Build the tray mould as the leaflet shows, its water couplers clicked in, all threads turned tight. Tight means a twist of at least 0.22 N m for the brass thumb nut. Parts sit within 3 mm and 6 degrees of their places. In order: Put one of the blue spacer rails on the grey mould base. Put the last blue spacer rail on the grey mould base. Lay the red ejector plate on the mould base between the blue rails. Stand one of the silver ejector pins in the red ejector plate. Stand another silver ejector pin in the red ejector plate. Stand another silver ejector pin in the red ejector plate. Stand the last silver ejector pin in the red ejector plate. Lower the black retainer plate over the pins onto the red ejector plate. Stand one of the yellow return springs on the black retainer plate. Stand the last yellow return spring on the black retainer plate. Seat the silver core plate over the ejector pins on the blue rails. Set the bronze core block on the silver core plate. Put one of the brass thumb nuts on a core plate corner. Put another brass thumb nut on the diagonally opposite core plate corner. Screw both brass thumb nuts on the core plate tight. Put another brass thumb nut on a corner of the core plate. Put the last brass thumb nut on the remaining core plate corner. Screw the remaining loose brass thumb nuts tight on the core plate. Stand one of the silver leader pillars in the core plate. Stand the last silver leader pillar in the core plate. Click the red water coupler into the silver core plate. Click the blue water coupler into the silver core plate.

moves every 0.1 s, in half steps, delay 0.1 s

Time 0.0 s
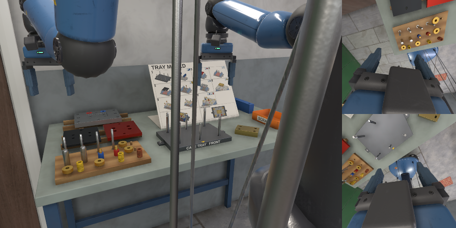C518 R535537444500600500600500498094e568495374 L414537415500600500600500498094e462504357

hold
B501498502
B505493508
B510487515
B514480523
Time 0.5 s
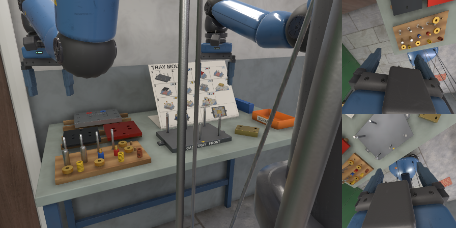C518 R534537445500600500600500499094e569495375 L414538414500600500600500499094e463504357

B519474529
B523468536
B527463542
B530459547
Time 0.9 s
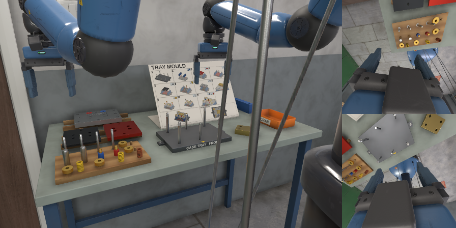C518 R533537453500600500600500509094e574495385 L417537411500600500600500509094e470504358

B533457550
B536454554
B537452556
B538451558
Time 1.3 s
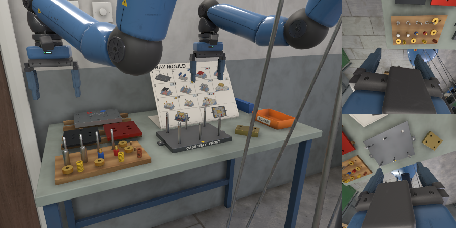C518 R531537467500600500597500525094e581495405 L422537406500600500597500525094e482504362

L501500503 B538451558
R500500500 B538451557
B536453555
B534456552
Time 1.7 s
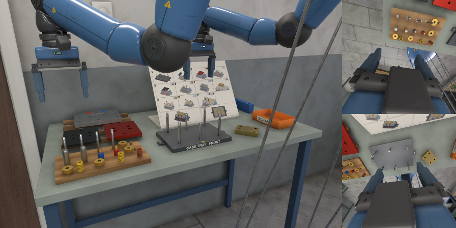C518 R525537481500600500591500541094e586495429 L429537402500600500591500541094e496504369

B532458549
B529462545
B525467539
B521471533
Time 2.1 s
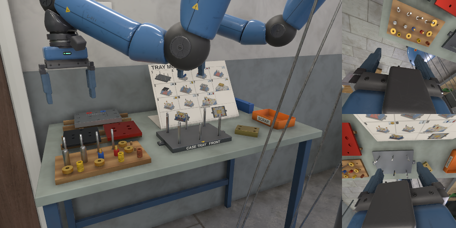C518 R518538492500600500584500554094e586495450 L435537400500600500584500554094e506504377

B516477527
B512483520
B507490512
hold
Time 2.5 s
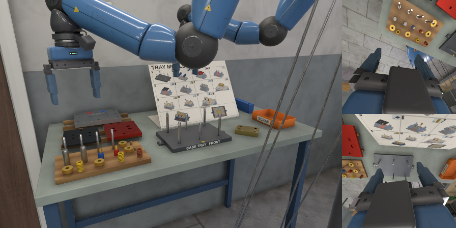C518 R514538497500600500579500561094e584495462 L438537399500600500579500561094e512504382

hold
hold
hold
hold
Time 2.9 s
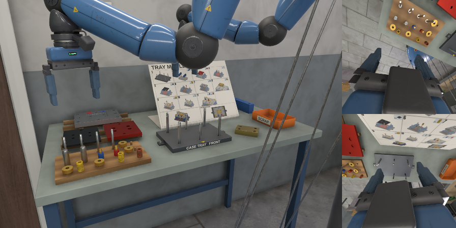C518 R514537496500600500579500561094e584495462 L437538398500600500579500561094e512504382

hold
R525500521500502500464
R551500541500504500500
R571500555500506500500
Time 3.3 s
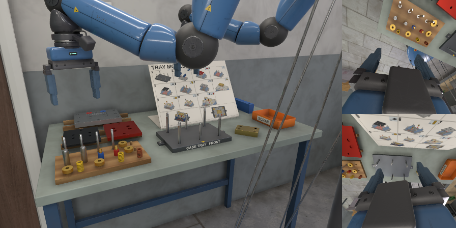C518 R517537499500600500580500560094e585496462 L438538398500600500579500561094e512504382

R581502562500508500500
R586502566500508500500
R584502565500508500500
R584502565501508498500
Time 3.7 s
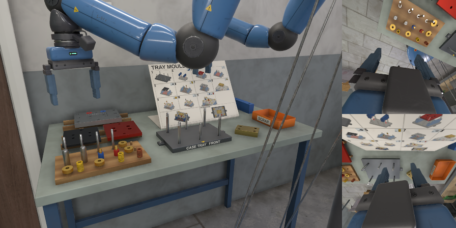C518 R537538514499600500584501555058e597500466 L438537398500600500579500561094e512504382

R583502567501506498500
R583500567501506498500
R584500565501508498500
R584502565500508500500
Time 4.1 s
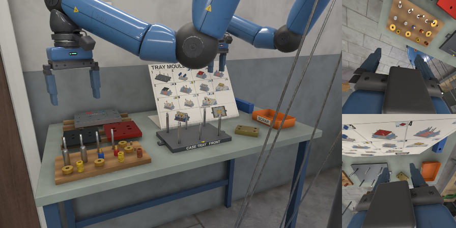C518 R553538527500600500586500551058e603501469 L438538398500600500579500561094e512504382

R584502565500508500500
R584500565501508498500
R584502565501508498500
R581508566500508500500
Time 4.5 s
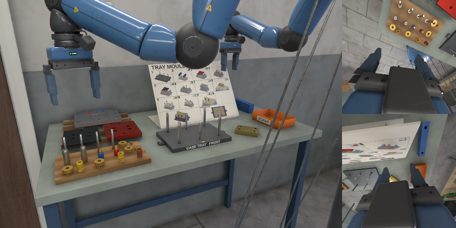C518 R572539542500600499589500545058e609501474 L438537398500600500579500561094e512504382

R580518563502506501500
R573540555503506499500
R562562550501506498500
R548580539501504498500
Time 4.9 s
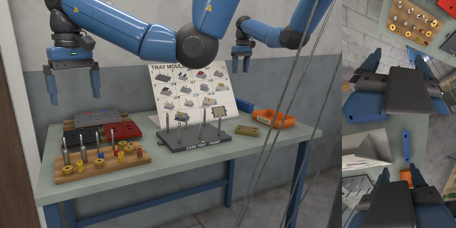C518 R589545555500600500591500541058e614499480 L438537398500600500579500561094e512504382

R533592527501504498500
R519598516
R509592509
R504576502502500501500
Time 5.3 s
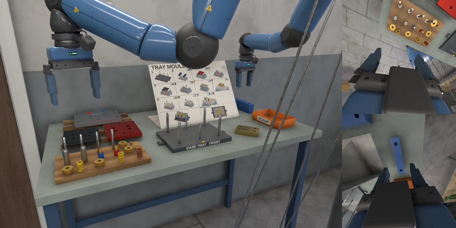C518 R596566560500600499592500539058e616498484 L438537398500600500579500561094e512504382

R501552498
R498526499
hold
hold
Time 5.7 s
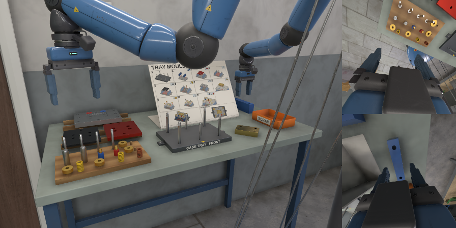C518 R596575561500600500592500539058e616496486 L438537398500600500579500561094e512504382

R501500498
hold
hold
R497530496
R496558494
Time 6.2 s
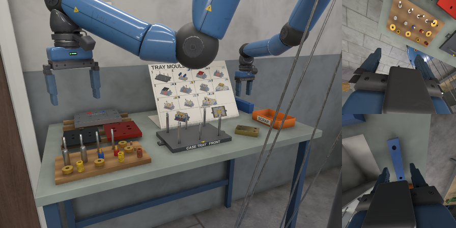C518 R596576561500600500592500539058e616496486 L438537398500600500579500561094e512504382

R496560494
R498546499500500500460
R500528500500500500460
R500510500502500501460
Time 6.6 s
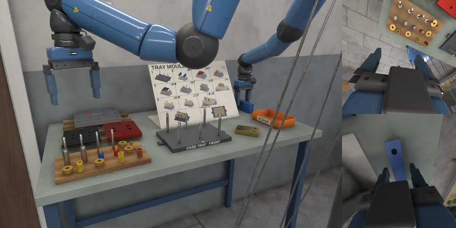C518 R596588560500600499592500539058e614493491 L438537398500600500579500561094e512504382

hold
R501498498500500500464
hold
R500500500
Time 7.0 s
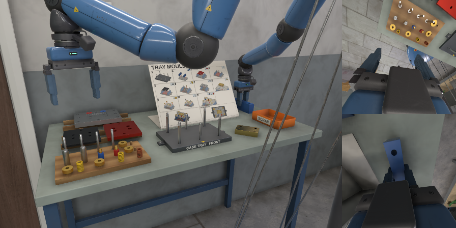C518 R596589560500600500592500539030e614493491 L438537398500600500579500561094e512504382

hold
hold
R500470500
R500436500
R498408499
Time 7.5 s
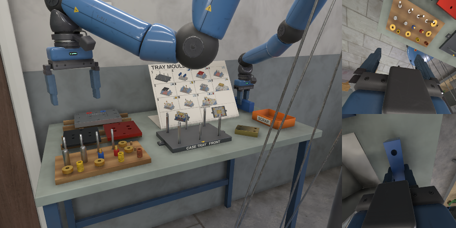C518 R596583560500600500592500539030e615496487 L438538399500600500579500561094e512504382

R499390493
R499386484
R496392476
R495414464
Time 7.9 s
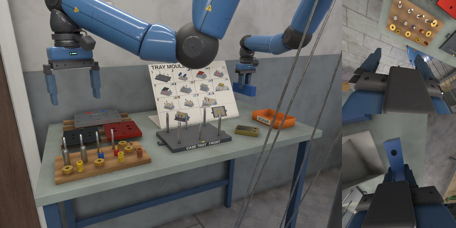C518 R596563557500600500592500539030e617499481 L438537398500600500579500561094e512504382

R492434452
R490462433
R487482418
R481494406
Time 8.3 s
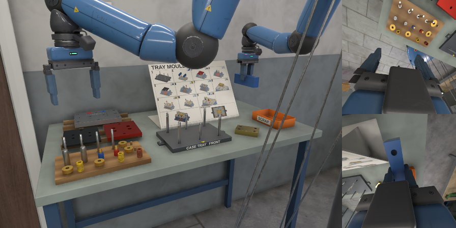C518 R594552545500600500592500539030e618503471 L438537399500600500579500561094e512504382

R476496399
R469496398
R463496402
R455496405
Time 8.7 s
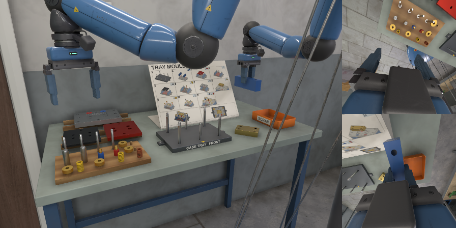C518 R586551521500600500592500539030e623508451 L438537398500600500579500561094e512504382

R449498408
R443498410
R439496415
R432496420
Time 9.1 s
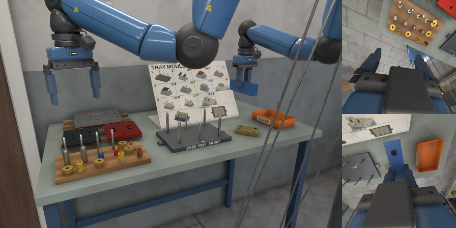C518 R576552503500600500592499539030e626509444 L438537398500600500579500561094e512504382

R426496424
R420496430
R416496435
R412496439
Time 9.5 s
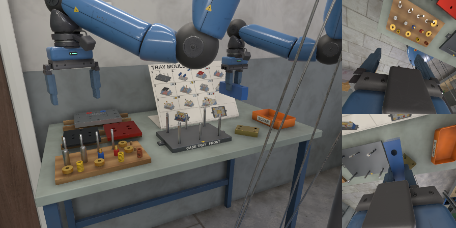C518 R560552487501600500592499539030e625509443 L438537398500600500579500561094e512504382

R412500444
R423510454
R438524463
R462532477499498502500
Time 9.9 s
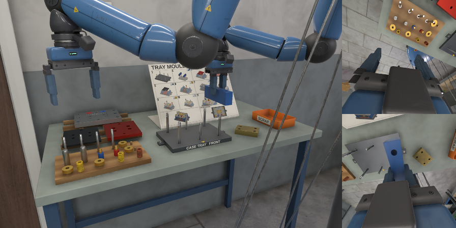C518 R543554476501600500592499539030e617508446 L437538398500600500579500561094e512504382

R482534491
R495520497
hold
R500496500
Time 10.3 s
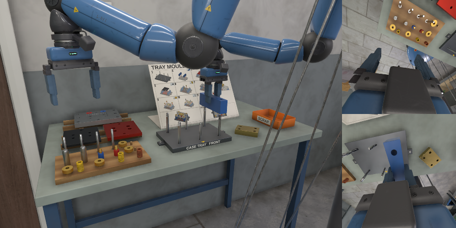C518 R539560474500600500592500539030e614508446 L438537398500600500579500561094e512504382

hold
hold
hold
hold
R499494497
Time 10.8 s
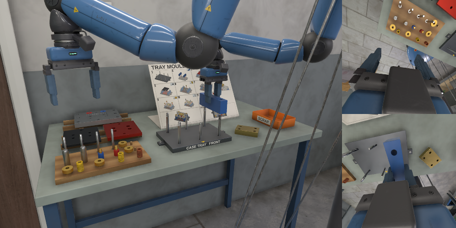C518 R539560474500600500592500539030e614508446 L438538398500600500579500561094e512504382

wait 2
R500496500
hold
R502500501
R503504504500502500500
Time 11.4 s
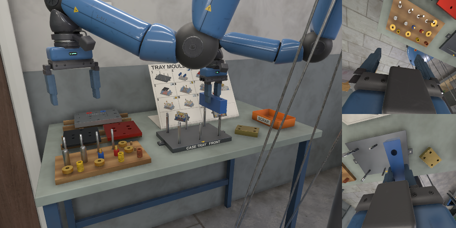C518 R539560474500600500592500539030e614508446 L438538398500600500579500561094e512504382

R503512504
R502522501
R503526499
R501522498
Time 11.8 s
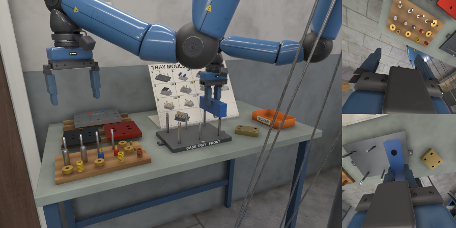C518 R539565474500600500592500539030e614508446 L438537398500600500579500561094e512504382

R501514498
hold
hold
hold
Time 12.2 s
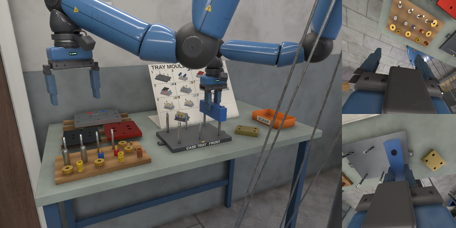C518 R539568474500600500592500539030e614508446 L438538398500600500579500561094e512504382

R500522500
R500548500
R500556500
R500550500
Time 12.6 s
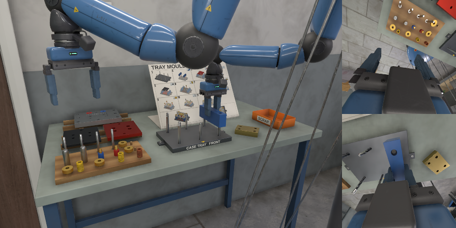C518 R539575474500600500592500539030e614508446 L438537398500600500579500561094e512504382

R500538500
R500526500
R500512500
hold
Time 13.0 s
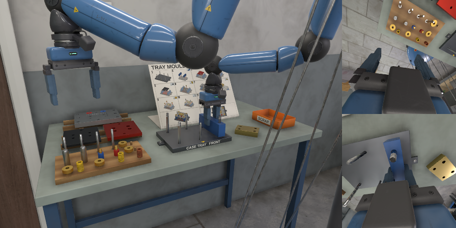C518 R539584474500600500592500539030e612507447 L438538398500600500579500561094e512504382

hold
R500496500500500500514
hold
hold
hold
